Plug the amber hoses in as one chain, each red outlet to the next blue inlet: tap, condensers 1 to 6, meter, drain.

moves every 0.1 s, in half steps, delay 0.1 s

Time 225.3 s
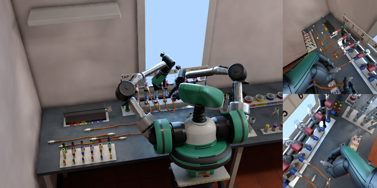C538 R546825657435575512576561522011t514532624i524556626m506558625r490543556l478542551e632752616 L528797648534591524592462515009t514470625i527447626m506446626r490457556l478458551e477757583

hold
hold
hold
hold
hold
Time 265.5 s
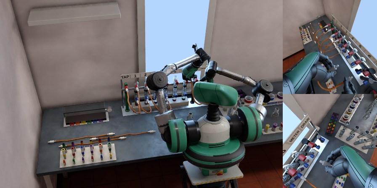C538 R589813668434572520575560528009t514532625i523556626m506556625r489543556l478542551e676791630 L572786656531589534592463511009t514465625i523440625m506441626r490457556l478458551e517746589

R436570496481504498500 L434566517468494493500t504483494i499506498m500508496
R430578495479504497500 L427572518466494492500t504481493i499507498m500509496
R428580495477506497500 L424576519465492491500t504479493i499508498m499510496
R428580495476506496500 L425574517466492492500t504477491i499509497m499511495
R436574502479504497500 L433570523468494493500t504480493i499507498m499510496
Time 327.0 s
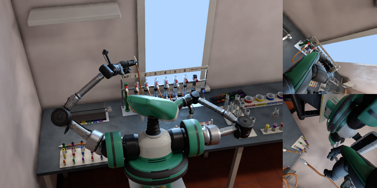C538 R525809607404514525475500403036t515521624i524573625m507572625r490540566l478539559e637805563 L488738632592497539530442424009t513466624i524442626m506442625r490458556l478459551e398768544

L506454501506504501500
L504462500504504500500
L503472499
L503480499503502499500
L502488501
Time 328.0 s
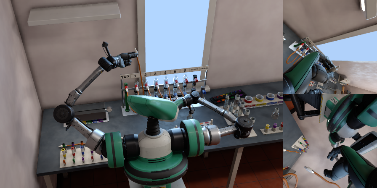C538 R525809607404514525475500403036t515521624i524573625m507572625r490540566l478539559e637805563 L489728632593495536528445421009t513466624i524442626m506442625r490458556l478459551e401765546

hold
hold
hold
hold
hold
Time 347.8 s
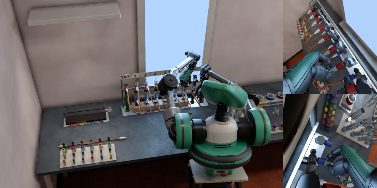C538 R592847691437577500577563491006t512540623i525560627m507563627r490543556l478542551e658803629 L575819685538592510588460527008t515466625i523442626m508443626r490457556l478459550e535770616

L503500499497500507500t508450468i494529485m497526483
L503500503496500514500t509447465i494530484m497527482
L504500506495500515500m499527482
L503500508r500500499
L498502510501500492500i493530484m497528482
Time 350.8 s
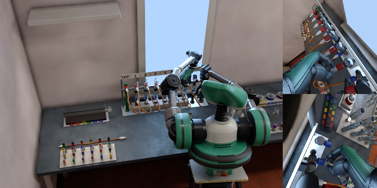C538 R593847691437578501577563491007t512538624i527558627m507561627r490543556l478542551e659803629 L575819686533594507589466529008t515467625i525444626m502444626r490457556l478459550e539771617

Rt505516494i496489496m499490495r500499502l500500501 Lt501479492i497509496m503509495r500501502l501500501
Rt503500499i499501498m499500498r500498506l501498505 Lt499496497i499498498m502496498r500502507l501502505
Rt502488500i499509498m500506498r500499506 Lt498507499i499489500m501488499r500502506l501503506
Rt503487501i499510499m500507499r500498507l501498506 Lt498509499i500489499m501487499l501502507
Rt502488500i499509499m500506499l500499504 Lt499510500i499491500r500502503
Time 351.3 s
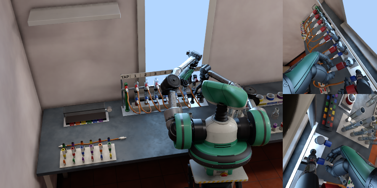C538 R592847690437577501577563491023t515529624i525566625m506567625r490541563l479539557e659803629 L575819685533594507590466529023t515472624i524434626m506434625r490459562l479462557e539771617

Rt500495500i498503500m500503500r500499503l500500502 Lt500504500i499497499m500497500r500501503
Rt500499500i499500500m500500501r500500502l500500501 Li499499500
Rm500499500
Rt500501500i500499500m500499500 Lt500499500r500499501
Li500501500
R503496499 L499494497
R505494498 L498490495
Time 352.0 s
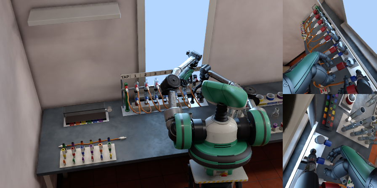C538 R592847690437577501577563491030t515524624i524569625m506569625r490540566l479539559e659803629 L575819685533594507590466529029t515475624i523431625m506431625r490460566l479461559e539771617

R510488493 L497482488
R514484489 L494474480
R519478482 L491464472500502500500
R526474476 L484460467502504501500
R537470470501502498500 L472460464504512502500e460460471
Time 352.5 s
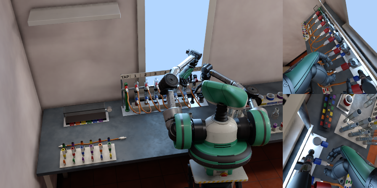C538 R596843688437577501577563491029t515524624i524569625m506569625r490540566l479539559e666802629 L573813681533594507590466528029t515475624i523432625m506431625r490460566l479461559e533766614

R549468467502502496500 L459464464505518504500e453452457
R564468465503506493500e569482487 L445468467508526508500e444458453
R576468461505510489500e574470480 L435474469509532509500e431472452
R585470461506512485500e579462474 L430478469509536509500e425484452
R589472461507512484500e578458467 L431478472509538510500e429490449
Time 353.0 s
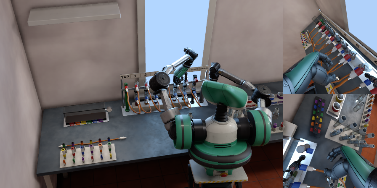C538 R612836678442581508580559488029t515524624i524569625m506569625r490540566l479539559e684796624 L560805672530595507595470505029t515475624i523432625m506431625r490460566l479461559e517757602

R594474461507514484500e577454460 L435480474510538511500e434494447
R595474459510516483500e572458455 L437480474511538509500e432502446
R595474459510516483500e566458450 L438480473511536509500e431516448
R595472459509516480500e559464450 L436478472510536511500
R594474461509516480500e557466446 L433480473510536511500
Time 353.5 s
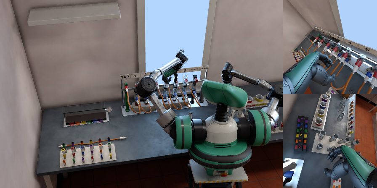C538 R636829668456587522586548482029t515524624i524569625m506569625r490540566l479539559e703786612 L542800666524597508593480470029t515475624i523432625m506431625r490460566l479461559e499759588

R594474461508516482500e554474443 L431478472509536509500e466512463
R594474461507516484500e551478439 L431480472509532509500e442544444
R593474462506514485500e549488439 L435480474510526507500e446552450
R583478466506510487500 L448486479505518504500e462542463
R569480472504508491500 L467488485503512503500e479526478
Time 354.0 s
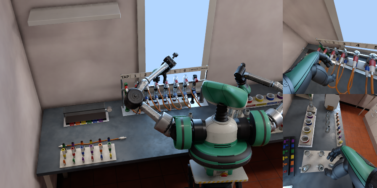C538 R661823658473590533589537473029t515524624i524569625m506569625r490540566l479539559e716782596 L525795659519598511582491444029t515475624i523432625m506431625r490460566l479461559e485769574

R551488479501506494500 L485496494
R533492489500504496500 L496498498
R515496496
R504498500501500498500
R500498500
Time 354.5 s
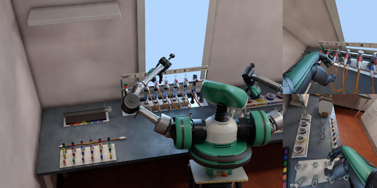C538 R671821654478591536590533471029t515524624i524569625m506569625r490540566l479539559e720784591 L522793658518598511580492441029t515475624i523432625m506431625r490460566l479461559e484771573

hold
hold
B497504501
B493511504
B487520507
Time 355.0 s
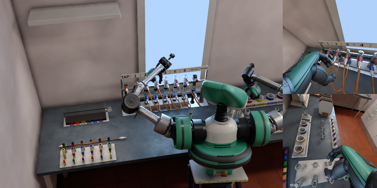C538 R669821654478591535590533471029t515524624i524569625m506569625r490540566l479539559e718784590 L520794657517598511581492441029t515475624i523432625m506431625r490460566l479461559e482771571

L492500494501500498500 B482527510
B477534512
B474538514
L499498497 B472542516
B471543517
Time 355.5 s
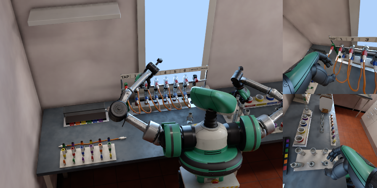C538 R646820643476591535591533476029t515524624i524569625m506569625r490540566l479539559e698784582 L497794639518598512583492445029t515475624i523432625m506431625r490460566l479461559e463771552

B471543516
B472542515
B474539514
B477534513
B481528511
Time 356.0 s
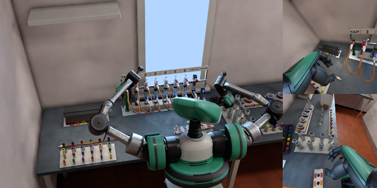C538 R620820629475591533592533481029t515524624i524569625m506569625r490540566l479539559e675784571 L471794617517598513586492450029t515475624i523432625m506431625r490460566l479461559e442771529

B486521508
B491513505
hold
hold
hold
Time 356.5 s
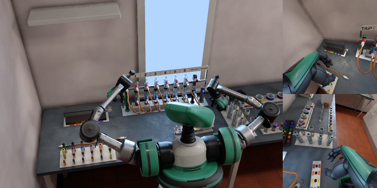C538 R612820625474591533593533482029t515524624i524569625m506569625r490540566l479539559e669784568 L464793610517598513587492451029t515475624i523432625m506431625r490460566l479461559e437771522

hold
hold
hold
hold
hold
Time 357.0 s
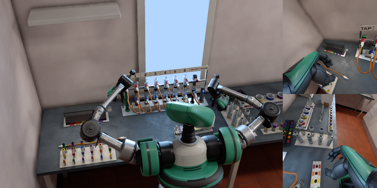C538 R612820625474591533593533482029t515524624i524569625m506569625r490540566l479539559e669784568 L464793611517598513587492451029t515475624i523432625m506431625r490460566l479461559e437771522

hold
hold
L498502499
L500512500500504500500
L500526500499510502500
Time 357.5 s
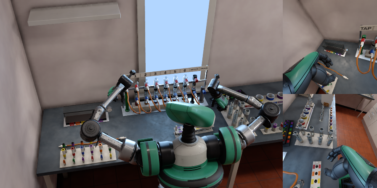C538 R613820625474591533593533482029t515524624i524569625m506569625r490540566l479539559e669784568 L464794611517598513586492450029t515475624i523432625m506431625r490460566l479461559e436771522

L500550500498518504500
L501572498498524505500
L501590498499530508500
L498598499499534508500
L500600500499536508500
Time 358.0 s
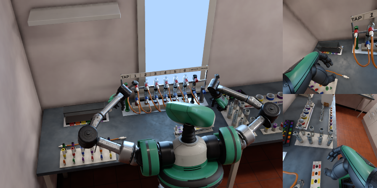C538 R613820625474591533593533482029t515524624i524569625m506569625r490540566l479539559e669784568 L464814611513599508573496432029t515475624i523432625m506431625r490460566l479461559e432781518

L500598500497538507500e488540477
L501596498497538507500e492534479
L501594498499536508500e493532482
L502594501499536508500e491536485
L500592500499536508500
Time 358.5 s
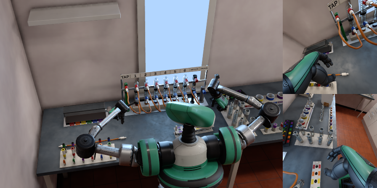C538 R613820625474591533593533482029t515524624i524569625m506569625r490540566l479539559e669784568 L464839611507600502547499412029t515475624i523432625m506431625r490460566l479461559e430791513

L501596498499534508500
L501596498499532506500
L500590500500526504500
L500580500500520504500e500520504
L500558500498514504500e499520506
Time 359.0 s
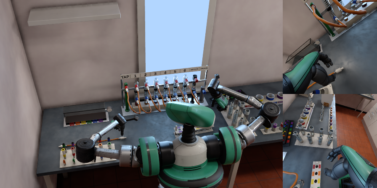C538 R613820625474591533593533482029t515524624i524569625m506569625r490540566l479539559e669784568 L463863611501600500522500402029t515475624i523432625m506431625r490460566l479461559e429797513

L501538498499508502500
L500516500
L500504500
hold
hold
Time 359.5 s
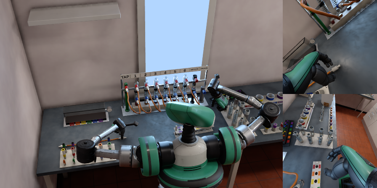C538 R613820625474591533593533482029t515524624i524569625m506569625r490540566l479539559e669784568 L463868611500600500519500402029t515475624i523432625m506431625r490460566l479461559e429798514

L499504502
L498510505
L495516507
L494522508
L495522507
